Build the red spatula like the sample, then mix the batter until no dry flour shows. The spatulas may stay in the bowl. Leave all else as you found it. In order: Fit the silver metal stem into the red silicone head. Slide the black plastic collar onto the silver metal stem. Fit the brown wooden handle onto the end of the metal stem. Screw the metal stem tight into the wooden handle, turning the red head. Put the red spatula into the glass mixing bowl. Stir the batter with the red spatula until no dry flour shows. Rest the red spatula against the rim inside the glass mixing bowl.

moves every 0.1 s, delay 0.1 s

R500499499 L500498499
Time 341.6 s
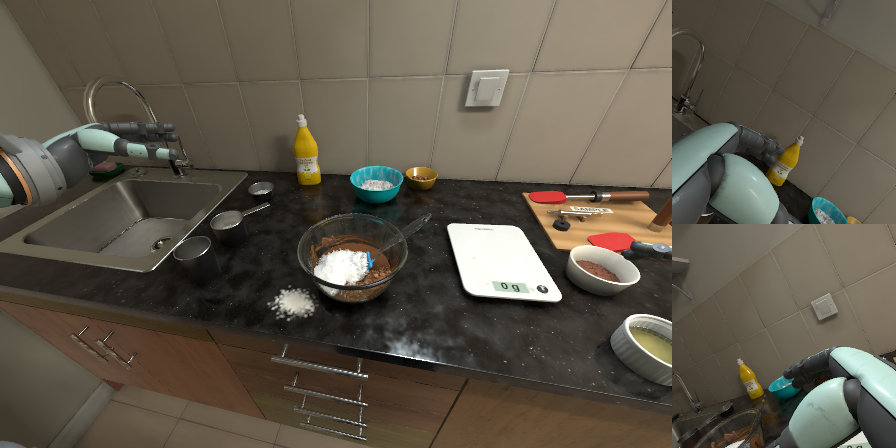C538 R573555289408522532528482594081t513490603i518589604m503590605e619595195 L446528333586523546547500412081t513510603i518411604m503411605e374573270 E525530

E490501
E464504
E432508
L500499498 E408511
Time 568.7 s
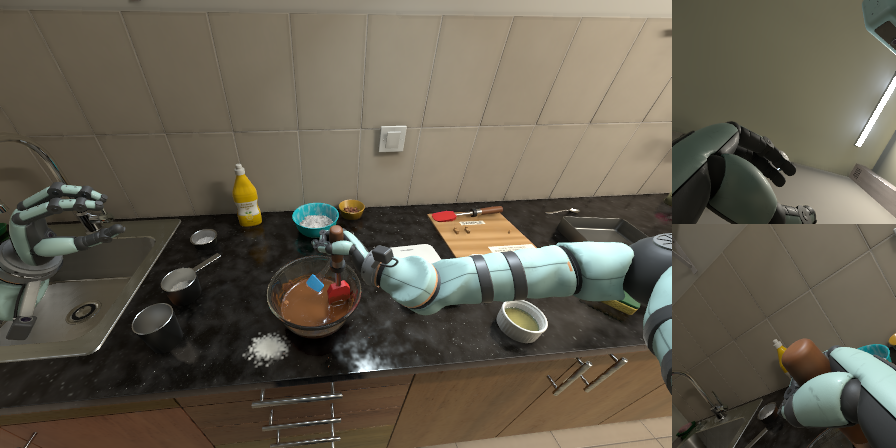C536 R489582344401515500499494600000t511555590i518537562m504532558e600557304 L428548318595495531500599515030t513482604i518439606m503440605e373533252 E494533

hold
hold
hold
hold
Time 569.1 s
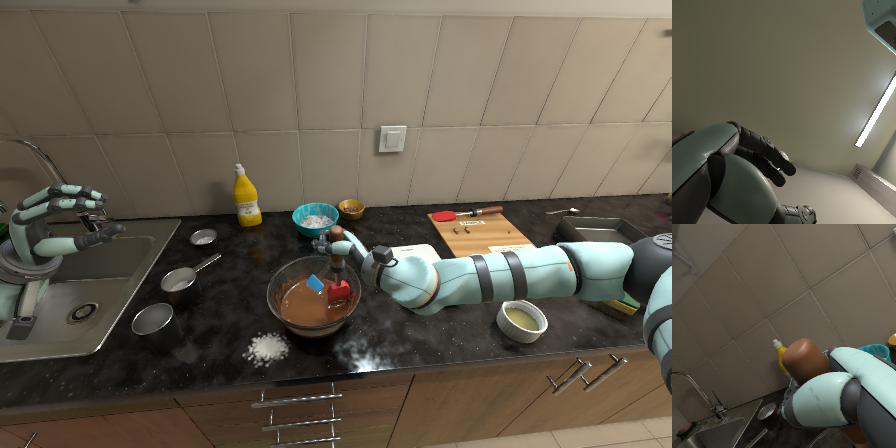C536 R489582344401515500499494600000t511555590i518537562m504532558e600557304 L428548319595495531500599515030t513482604i518439606m503440605e373533252 E494533

hold
hold
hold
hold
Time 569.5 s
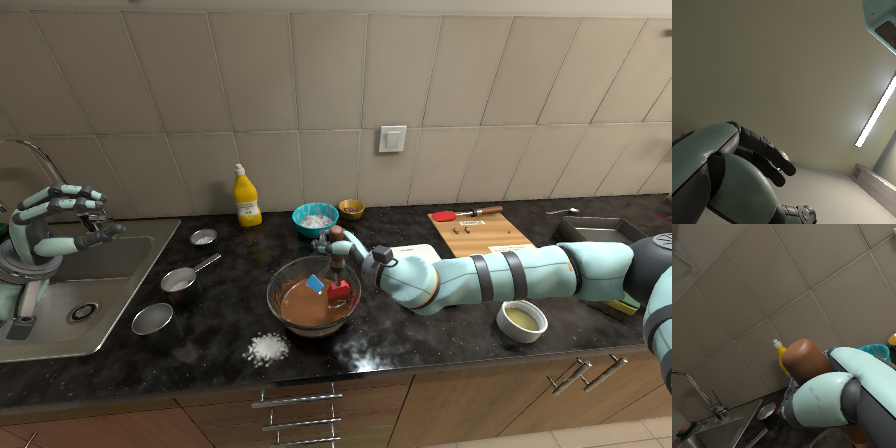C536 R489582344401515500499494600000t511555590i518537562m504532558e600557304 L428548319595495531500599515030t513482604i518439606m503440605e373533252 E494533

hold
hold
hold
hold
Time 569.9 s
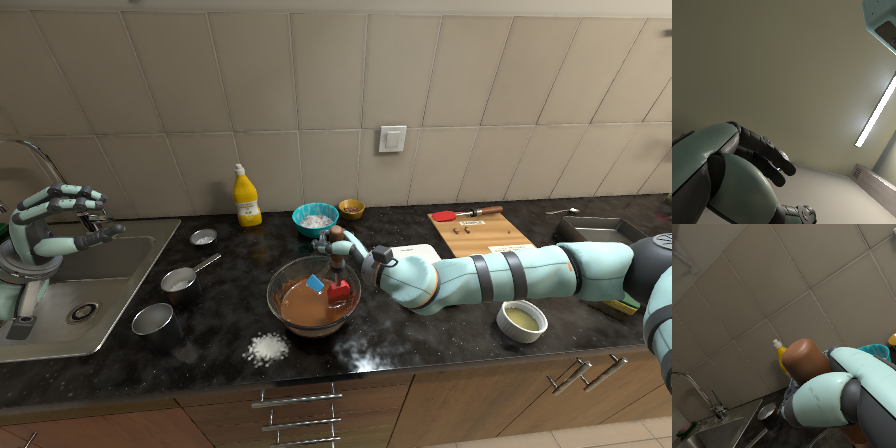C536 R489582344401515500499494600000t511555590i518537562m504532558e600557304 L428548319595495531500599515030t513482604i518439606m503440605e373533252 E494533

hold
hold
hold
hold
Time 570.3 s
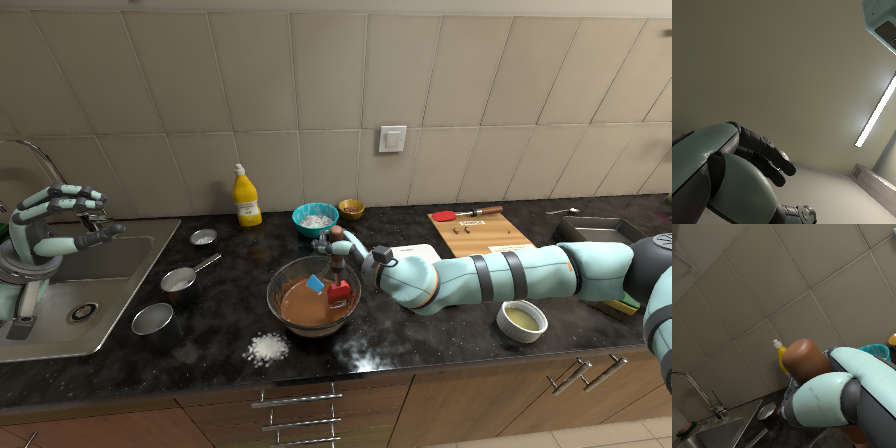C536 R489582344401515500499494600000t511555590i518537562m504532558e600557304 L428548319595495531500599515030t513482604i518439606m503440605e373533252 E494533

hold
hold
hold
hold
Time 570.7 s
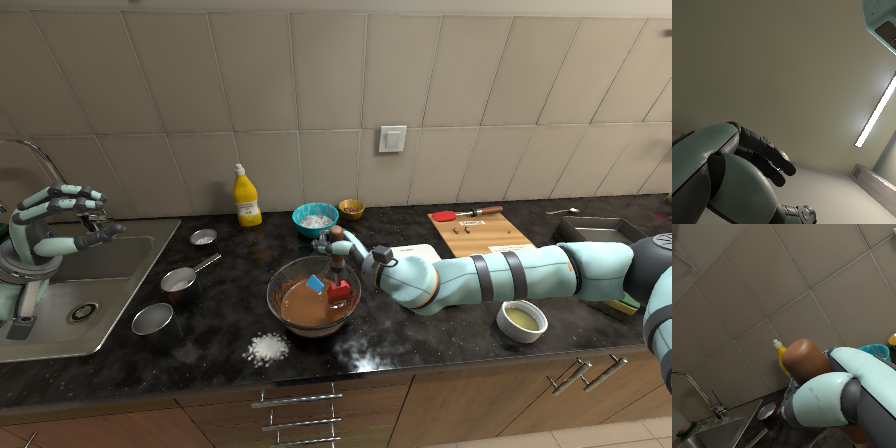C536 R489582344401515500499494600000t511555590i518537562m504532558e600557304 L428548318595495531500599515030t513482604i518439606m503440605e373533252 E494533

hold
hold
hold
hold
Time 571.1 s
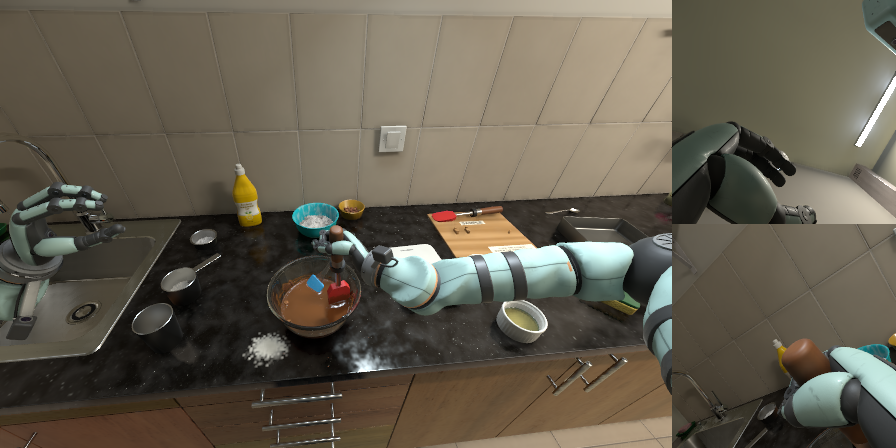C536 R489582344401515500499494600000t511555590i518537562m504532558e600557304 L428548318595495531500599515030t513482604i518439606m503440605e373533252 E494533

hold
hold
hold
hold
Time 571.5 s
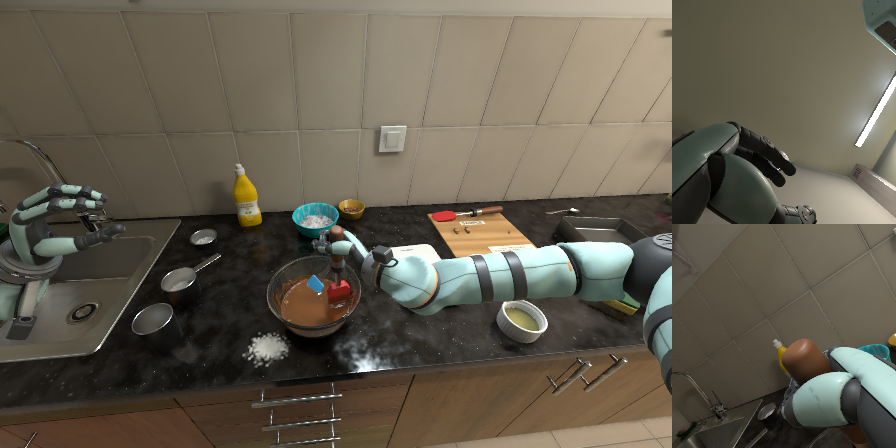C536 R489582344401515500499494600000t511555590i518537562m504532558e600557304 L428548318595495531500599515030t513482604i518439606m503440605e373533252 E494533

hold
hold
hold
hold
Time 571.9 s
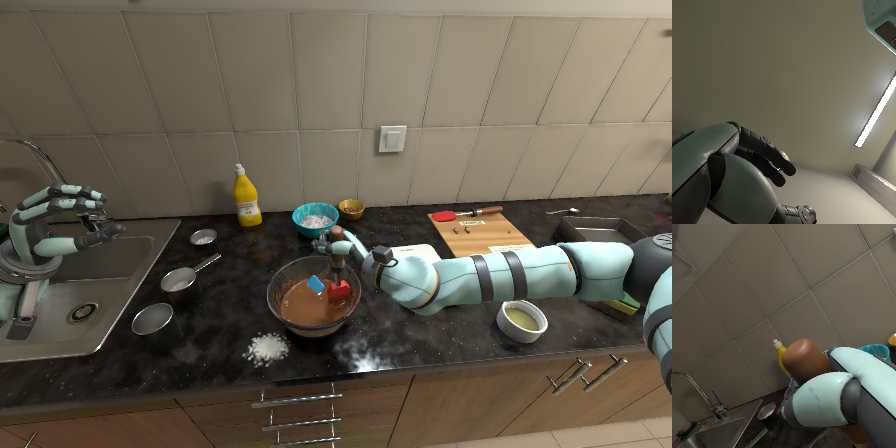C536 R489582344401515500499494600000t511555590i518537562m504532558e600557304 L428548318595495531500599515030t513482604i518439606m503440605e373533252 E494533

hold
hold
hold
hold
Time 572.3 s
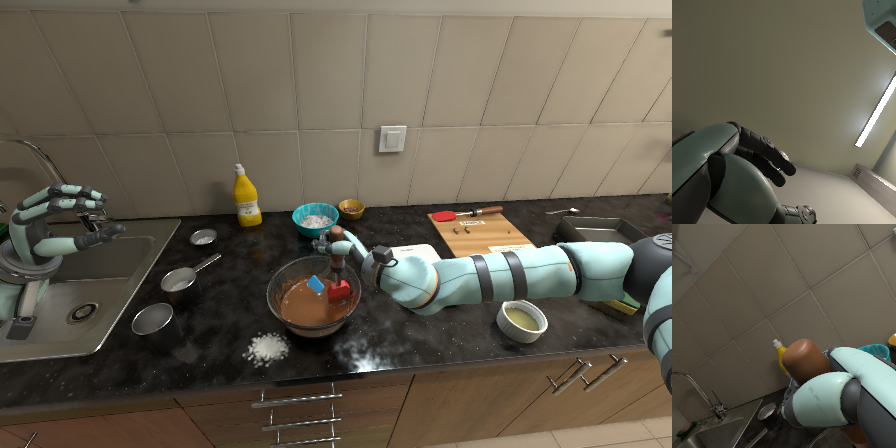C536 R489582344401515500499494600000t511555590i518537562m504532558e600557304 L428548318595495531500599515030t513482604i518439606m503440605e373533252 E494533

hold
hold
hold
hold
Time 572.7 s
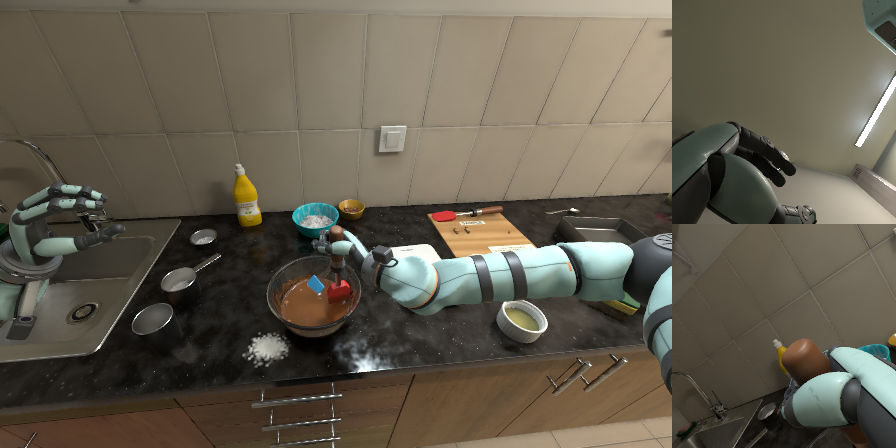C536 R489582344401515500499494600000t511555590i518537562m504532558e600557304 L428548318595495531500599515030t513482604i518439606m503440605e373533252 E494533

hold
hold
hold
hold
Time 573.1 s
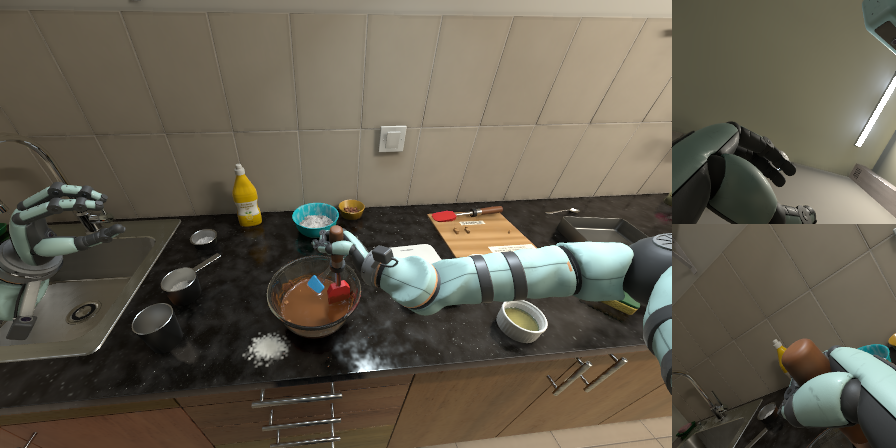C536 R489582344401515500499494600000t511555590i518537562m504532558e600557304 L428548318595495531500599515030t513482604i518439606m503440605e373533252 E494533

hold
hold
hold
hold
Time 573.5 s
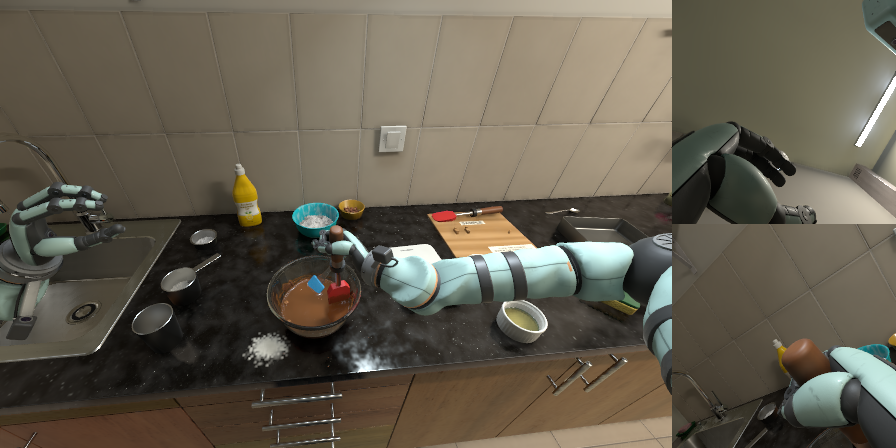C536 R489582344401515500499494600000t511555590i518537562m504532558e600557304 L428548318595495531500599515030t513482604i518439606m503440605e373533252 E494533

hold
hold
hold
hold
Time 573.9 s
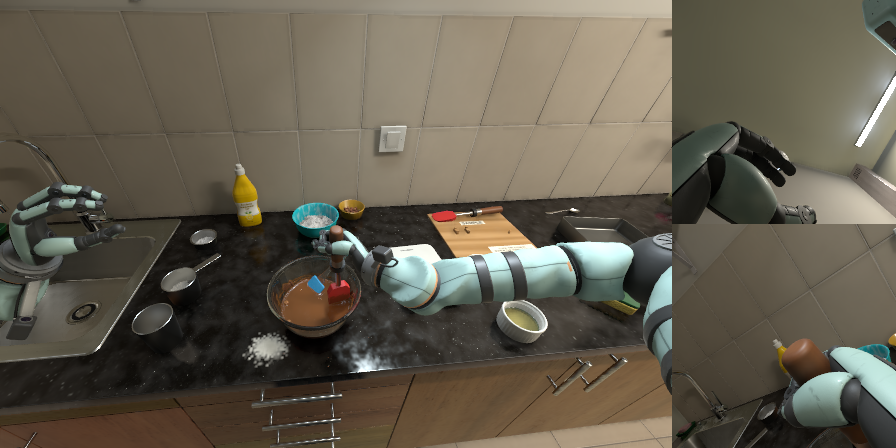C536 R489582344401515500499494600000t511555590i518537562m504532558e600557304 L428548318595495531500599515030t513482604i518439606m503440605e373533252 E494533

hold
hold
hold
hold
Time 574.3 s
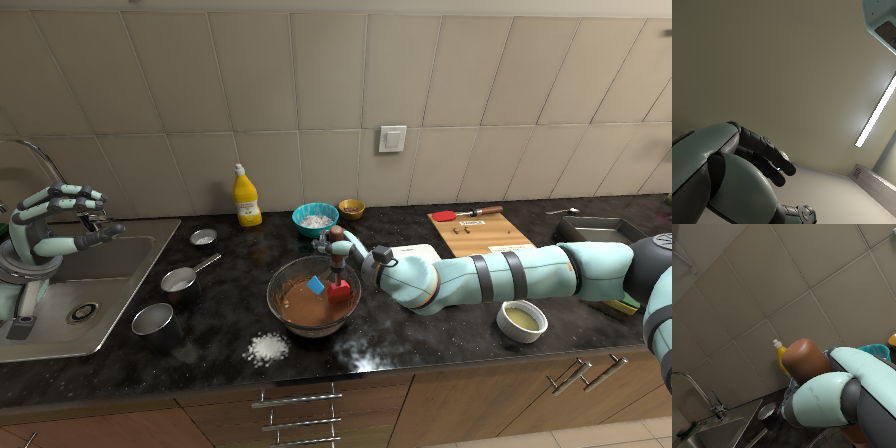C536 R489582344401515500499494600000t511555590i518537562m504532558e600557304 L428548318595495531500599515030t513482604i518439606m503440605e373533252 E494533

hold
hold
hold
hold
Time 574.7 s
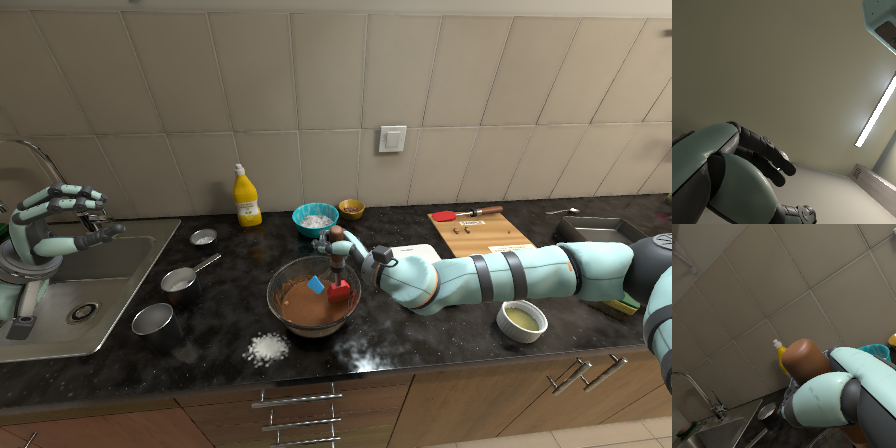C536 R489582344401515500499494600000t511555590i518537562m504532558e600557304 L428548318595495531500599515030t513482604i518439606m503440605e373533252 E494533

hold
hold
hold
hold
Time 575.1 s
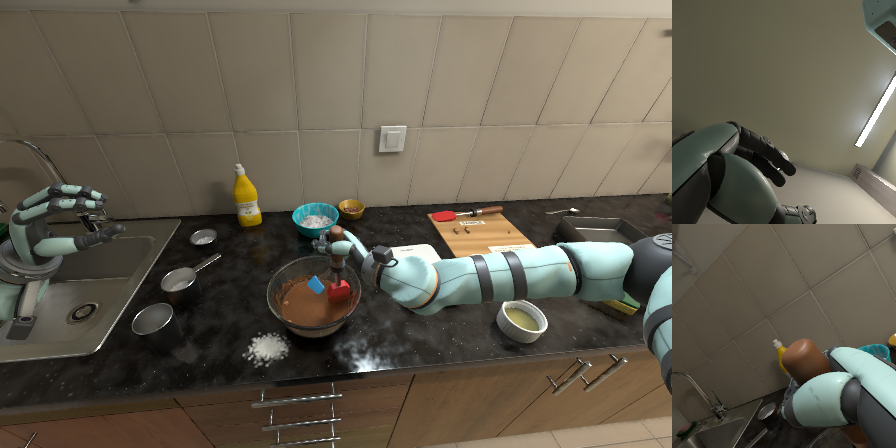C536 R489582344401515500499494600000t511555590i518537562m504532558e600557304 L428548318595495531500599515030t513482604i518439606m503440605e373533252 E494533

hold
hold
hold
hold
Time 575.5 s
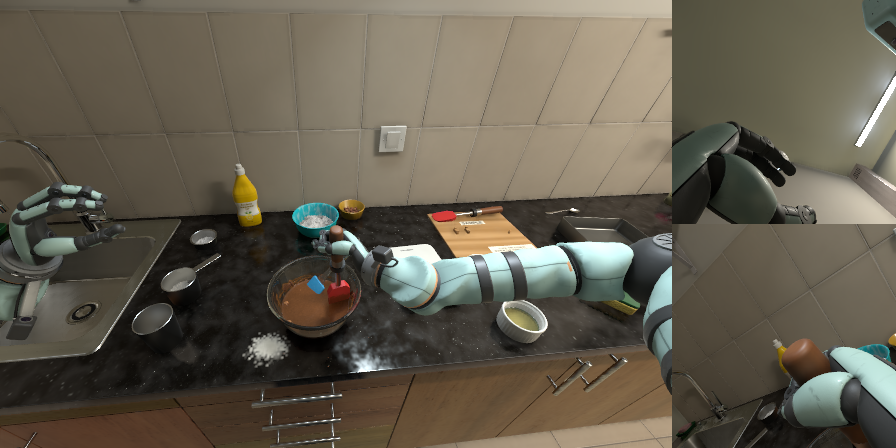C536 R489582344401515500499494600000t511555590i518537562m504532558e600557304 L428548318595495531500599515030t513482604i518439606m503440605e373533252 E494533

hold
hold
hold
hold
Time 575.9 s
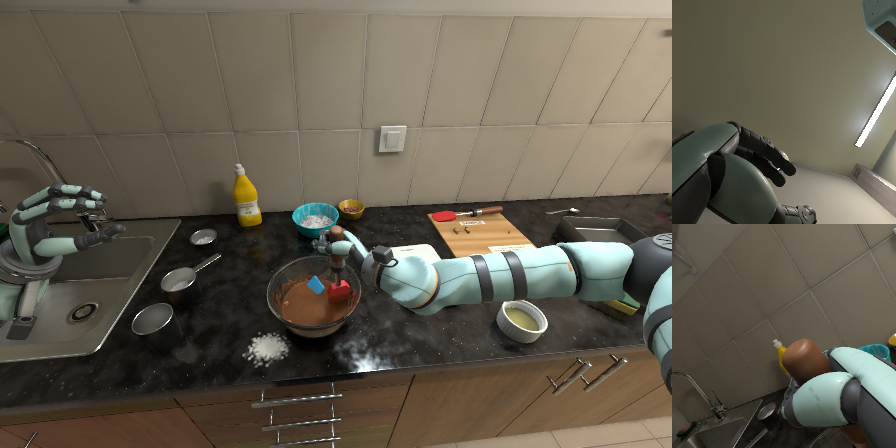C536 R489582344401515500499494600000t511555590i518537562m504532558e600557304 L428548318595495531500599515030t513482604i518439606m503440605e373533252 E494533

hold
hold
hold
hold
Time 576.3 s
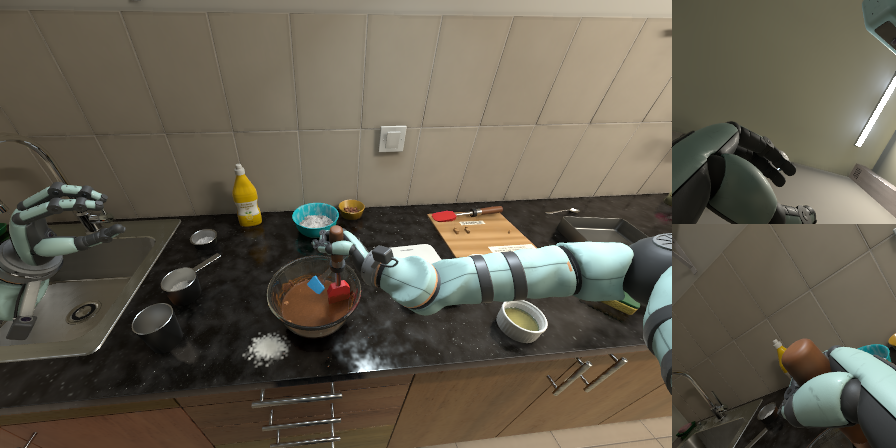C536 R489582344401515500499494600000t511555590i518537562m504532558e600557304 L428548318595495531500599515030t513482604i518439606m503440605e373533252 E494533

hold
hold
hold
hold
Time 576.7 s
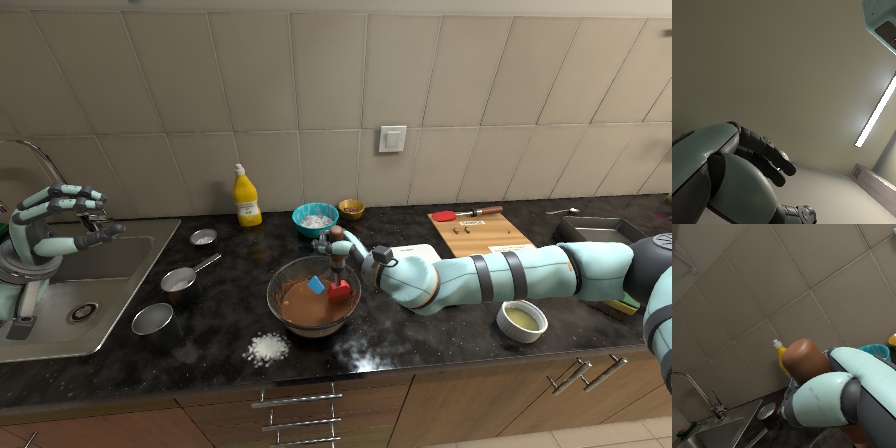C536 R489582344401515500499494600000t511555590i518537562m504532558e600557304 L428548318595495531500599515030t513482604i518439606m503440605e373533252 E494533

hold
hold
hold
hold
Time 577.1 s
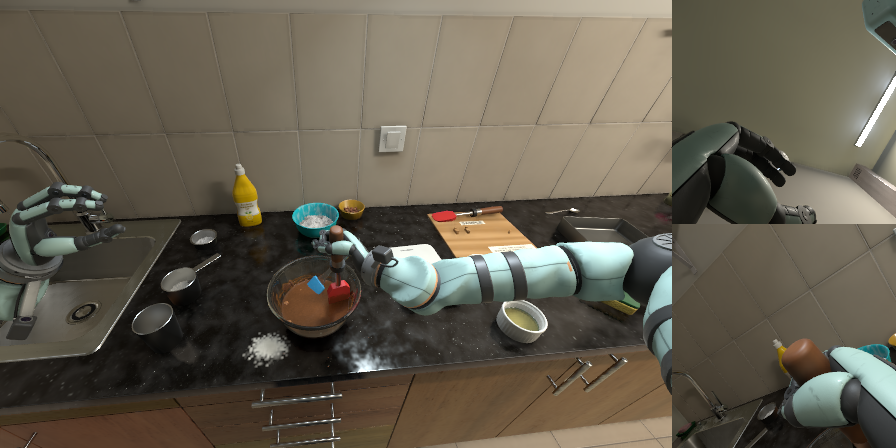C536 R489582344401515500499494600000t511555590i518537562m504532558e600557304 L428548318595495531500599515030t513482604i518439606m503440605e373533252 E494533

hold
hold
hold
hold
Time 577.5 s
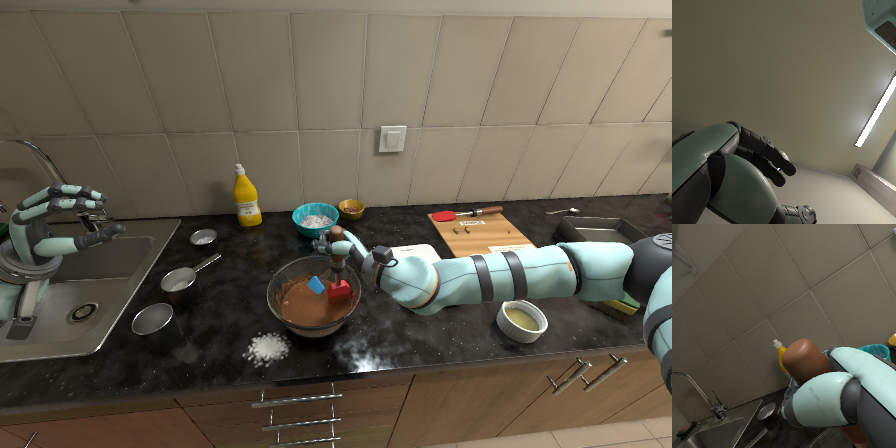C536 R489582344401515500499494600000t511555590i518537562m504532558e600557304 L428548318595495531500599515030t513482604i518439606m503440605e373533252 E494533

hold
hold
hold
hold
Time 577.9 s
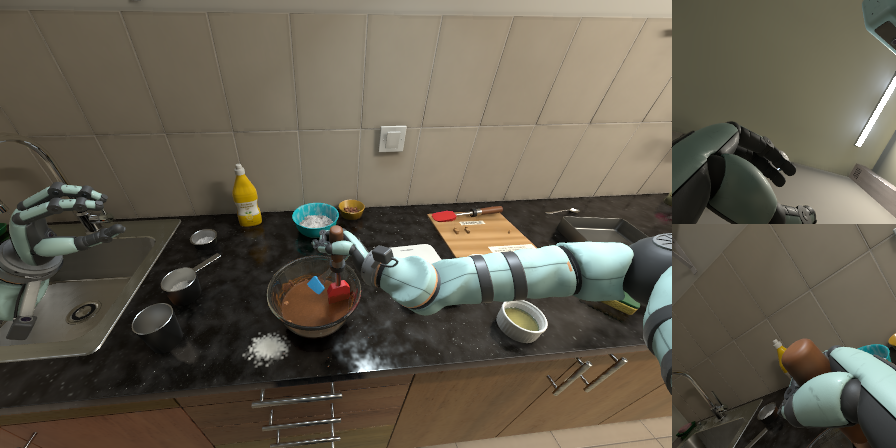C536 R489582344401515500499494600000t511555590i518537562m504532558e600557304 L428548318595495531500599515030t513482604i518439606m503440605e373533252 E494533

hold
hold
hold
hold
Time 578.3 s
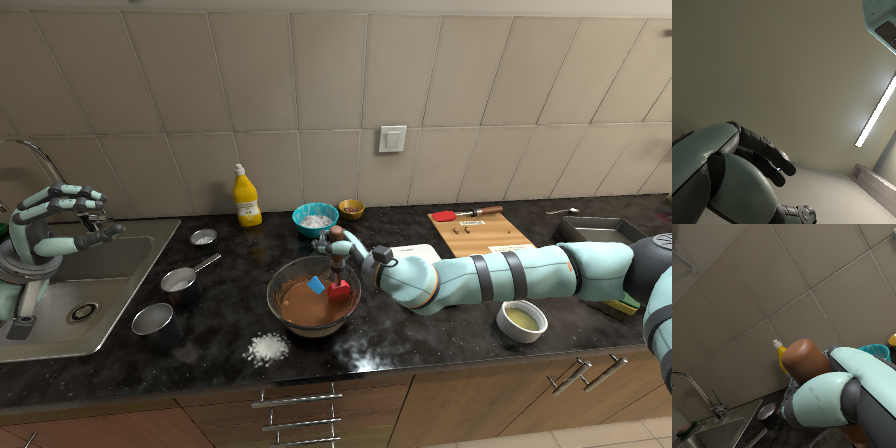C536 R489582344401515500499494600000t511555590i518537562m504532558e600557304 L428548318595495531500599515030t513482604i518439606m503440605e373533252 E494533

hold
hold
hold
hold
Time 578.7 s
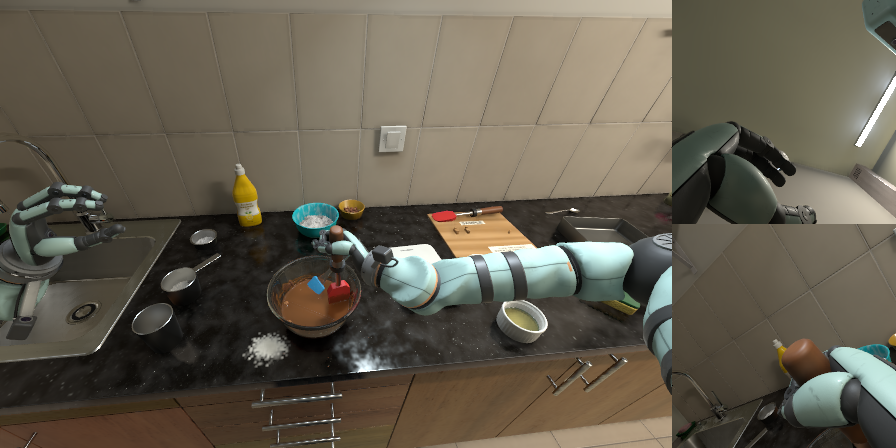C536 R489582344401515500499494600000t511555590i518537562m504532558e600557304 L428548318595495531500599515030t513482604i518439606m503440605e373533252 E494533

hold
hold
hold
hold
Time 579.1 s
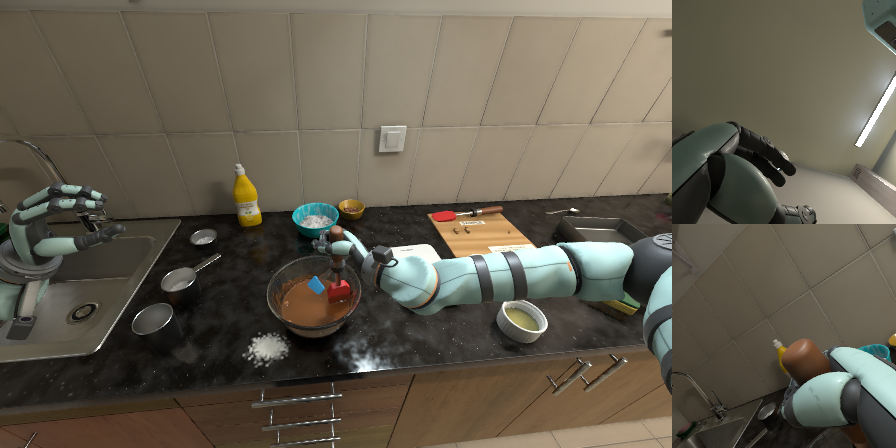C536 R489582344401515500499494600000t511555590i518537562m504532558e600557304 L428548318595495531500599515030t513482604i518439606m503440605e373533252 E494533

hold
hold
R497499497501500497500
R492500496503502494500e488488508
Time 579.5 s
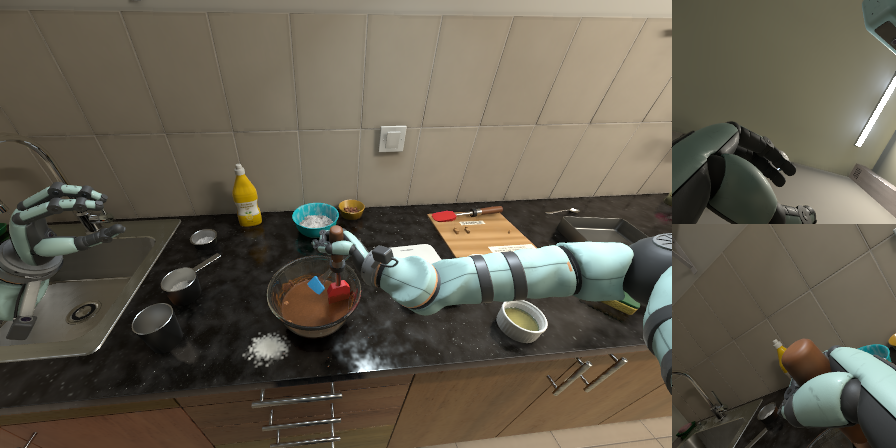C536 R489582344401515500499494600000t511555590i518537562m504532558e600557304 L428548318595495531500599515030t513482604i518439606m503440605e373533252 E494533

R485502493505504491500e478480513
R479505490507505488500e468476516
R475508490508505486500e458472517
R474510490508506484500e449471516
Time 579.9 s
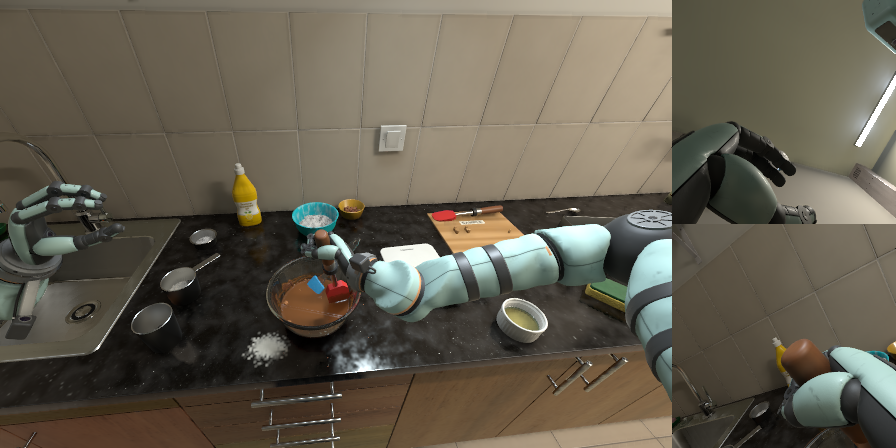C536 R483584342404526506503487599000t511555590i518537562m504532557e591550309 L428548318595495531500599515030t513482604i518439606m503440605e373533252 E494533

R474512492509507484500e446474512
R475514493509506485500e443479508 Le500499501
R476516493509506485500e442483504
R477521494508507484500e440490500
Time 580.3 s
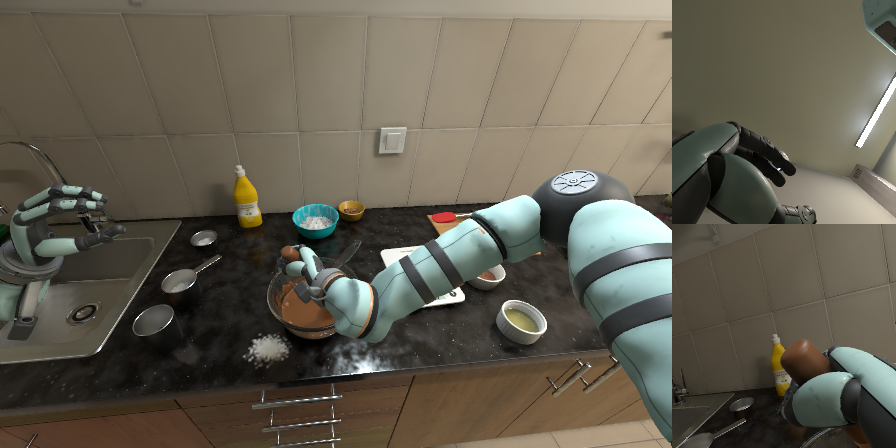C536 R471591340412544519508473596000t511555590i518537562m504532557e568540315 L428548319595495531500599515030t513482604i518439606m503440605e373534252 E494533

R478519497508507485500e438488494
R479522498508507485500e444500492
R480523498509506485500e454511492
R483524499508506486500
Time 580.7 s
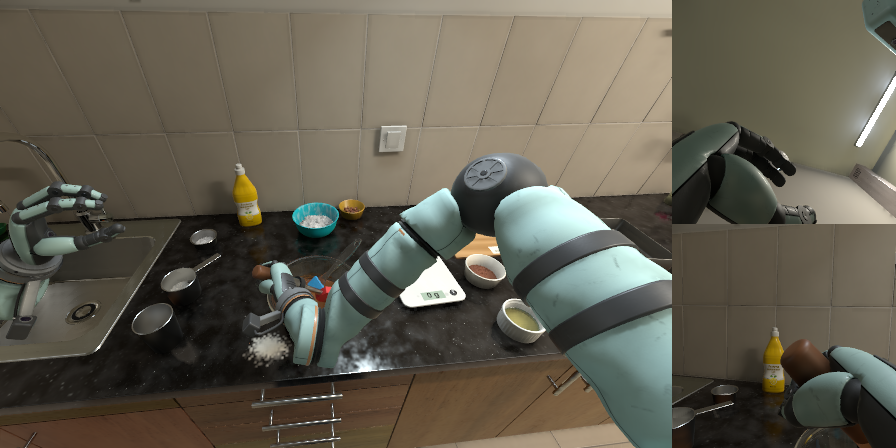C536 R461601339427559535510459591000t511555590i518537562m504532557e543537313 L429548318595495531500599515030t513482604i518439606m503440605e373533252 E494533

R489518500506505490500
R494511500503503494500
R497507500502502495500
R497506500502502496500
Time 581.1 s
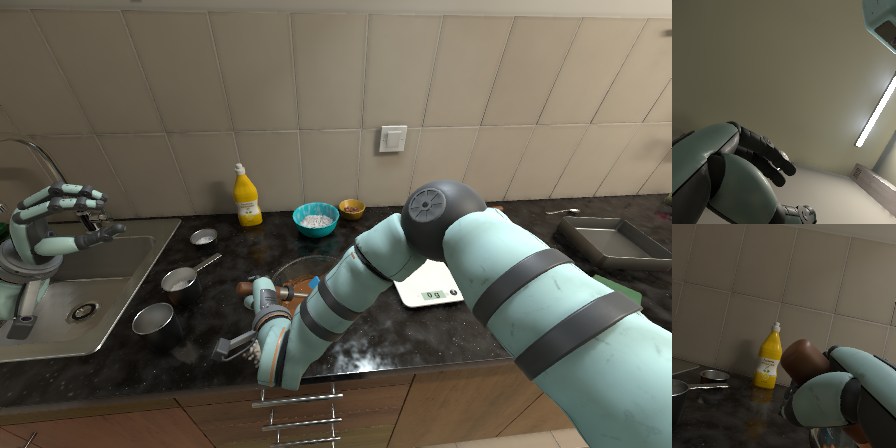C536 R456610340439566545509449586000t511555590i518537562m504532557e531543310 L429548318595495531500599515030t513482604i518439606m503440605e373533252 E494533

R497506499502502496500
R498505500502501497500
R498504500502501497500
R499503499502501497500
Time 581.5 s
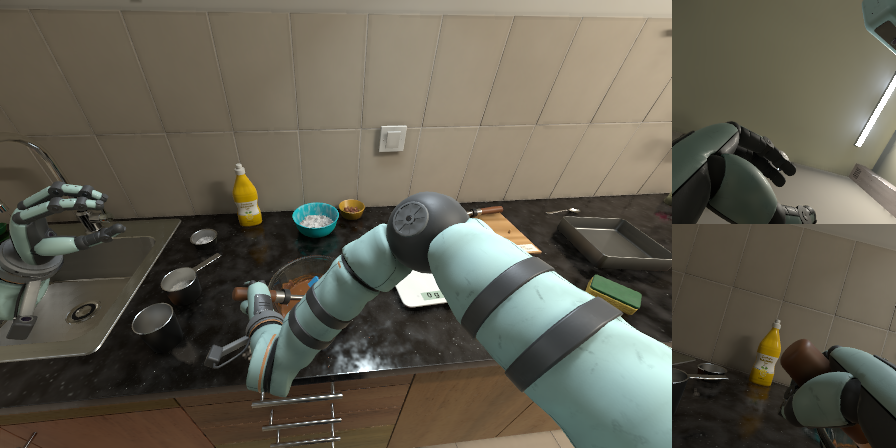C536 R454614340444567548508446584000t511555590i518537562m504532557e528546309 L429548318595495531500599515030t513482604i518439606m503440605e373533252 E494533

hold
hold
hold
hold
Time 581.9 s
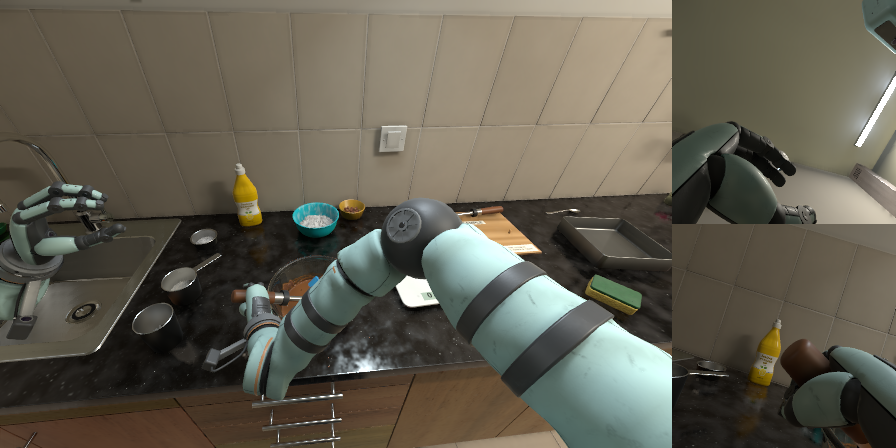C536 R454615340446568550507445583000t511555590i518537562m504532557e526547308 L429548318595495531500599515030t513482604i518439606m503440605e373533252 E494533

hold
hold
hold
hold
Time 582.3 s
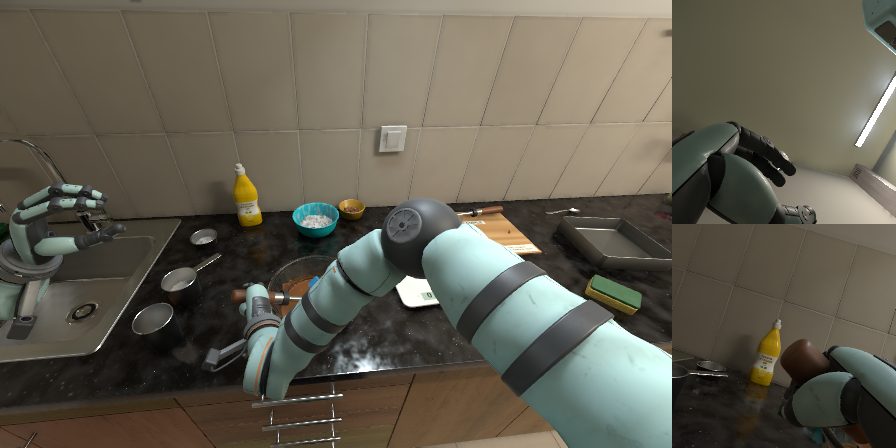C536 R454615340446568550507445583000t511555590i518537562m504532557e526547308 L429548318595495531500599515030t513482604i518439606m503440605e373533252 E494533

hold
hold
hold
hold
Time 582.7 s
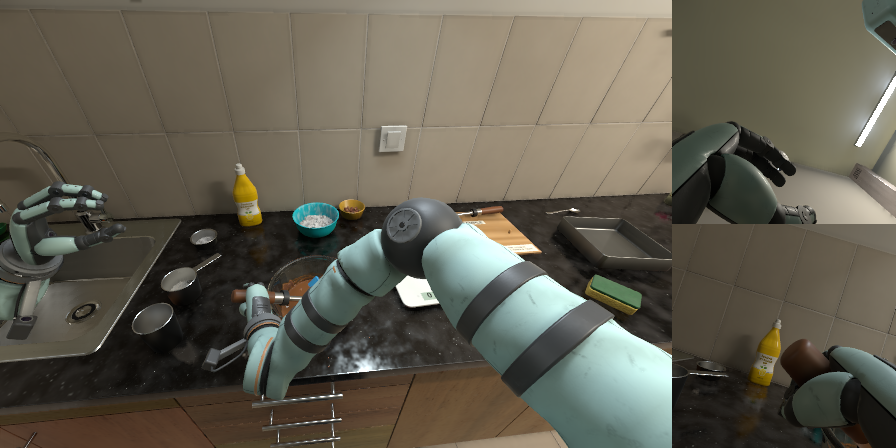C536 R454615340446568550507445583000t511555590i518537562m504532557e526547308 L429548318595495531500599515030t513482604i518439606m503440605e373533252 E494533

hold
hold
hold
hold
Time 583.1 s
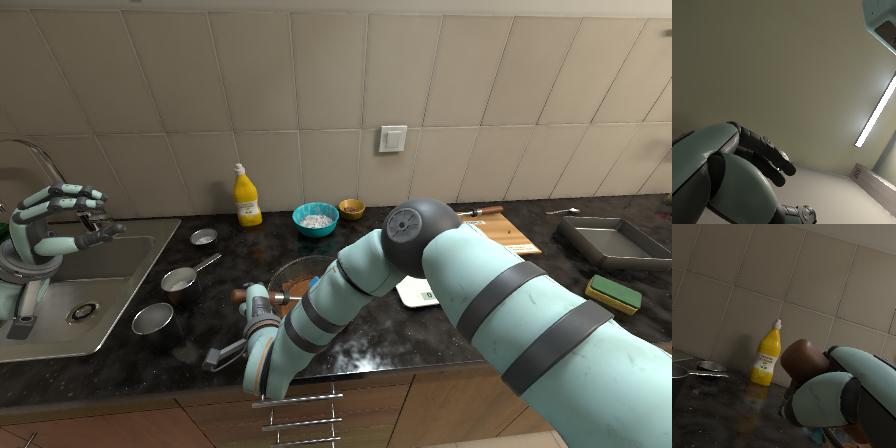C536 R454615340446568550507445583000t511555590i518537562m504532557e526547308 L429548318595495531500599515030t513482604i518439606m503440605e373533252 E494533

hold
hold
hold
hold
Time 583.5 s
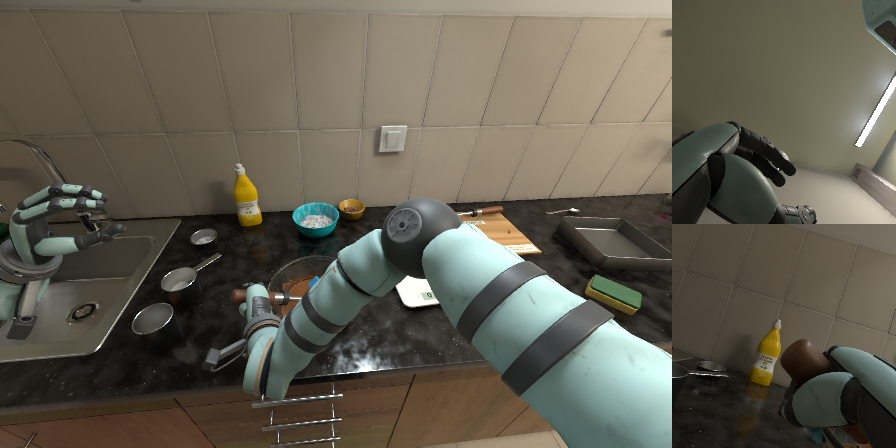C536 R454615340446568550507445583000t511555590i518537562m504532557e526547308 L429548318595495531500599515030t513482604i518439606m503440605e373533252 E494533

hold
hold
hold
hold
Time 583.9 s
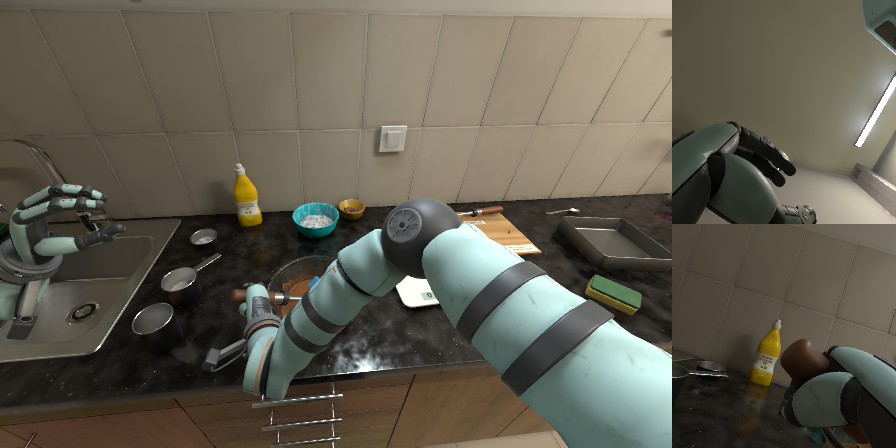C536 R454615340446568550507445583000t511555590i518537562m504532557e526547308 L429548318595495531500599515030t513482604i518439606m503440605e373533252 E494533

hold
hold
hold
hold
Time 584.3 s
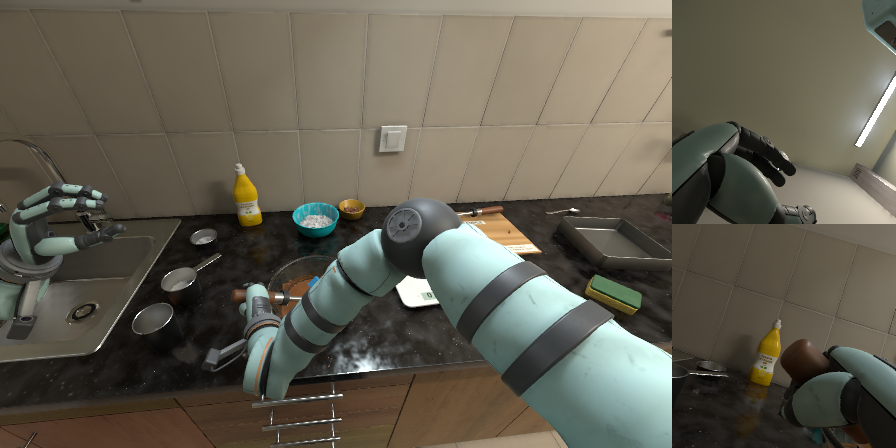C536 R454615340446568550507445583000t511555590i518537562m504532557e526547308 L429548318595495531500599515030t513482604i518439606m503440605e373533252 E494533

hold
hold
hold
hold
